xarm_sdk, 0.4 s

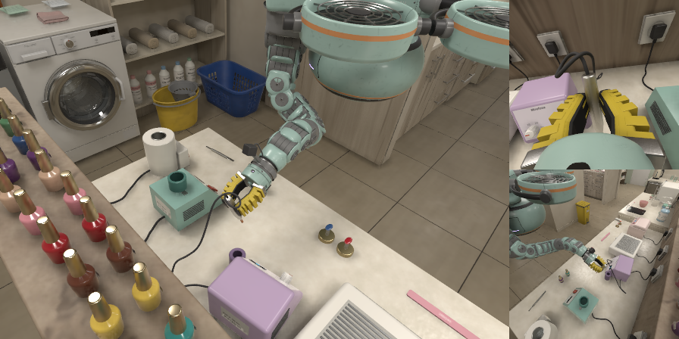R 377 485 167, 61 69 -39, 75 -66 0, 16. Camera 354 1017 732, -3 -76 -65, -100 0 5
arm.set_servo_cartesian([377.1, 484.6, 166.8, -179.8, -67.2, 48.7])
arm.set_gripper_position(154)

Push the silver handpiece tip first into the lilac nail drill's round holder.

arm.set_servo_cartesian([357.0, 489.4, 173.6, -179.0, -83.5, 51.4])
arm.set_gripper_position(118)
